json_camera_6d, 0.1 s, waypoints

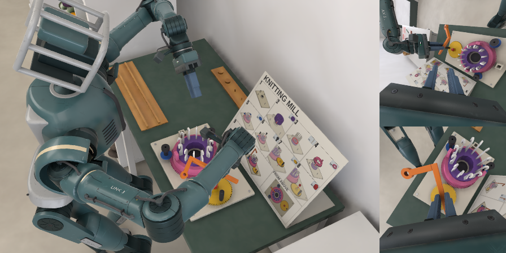R 70 124 1216, -30 41 86, 35 -79 50, 11. L 18 -100 1213, 30 95 10, -30 0 96, 26. Base. Camera 1143, 0 -67 -74
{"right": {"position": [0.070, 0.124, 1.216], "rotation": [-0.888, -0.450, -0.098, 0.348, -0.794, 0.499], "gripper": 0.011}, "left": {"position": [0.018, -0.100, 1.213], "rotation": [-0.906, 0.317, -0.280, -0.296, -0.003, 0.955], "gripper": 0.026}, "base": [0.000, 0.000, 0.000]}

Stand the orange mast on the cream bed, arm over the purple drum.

{"right": {"position": [0.064, 0.087, 1.215], "rotation": [-0.754, -0.652, -0.077, 0.565, -0.704, 0.430], "gripper": 0.000}, "left": {"position": [0.018, -0.100, 1.214], "rotation": [-0.908, 0.319, -0.270, -0.289, -0.011, 0.957], "gripper": 0.026}, "base": [0.000, 0.000, 0.000]}
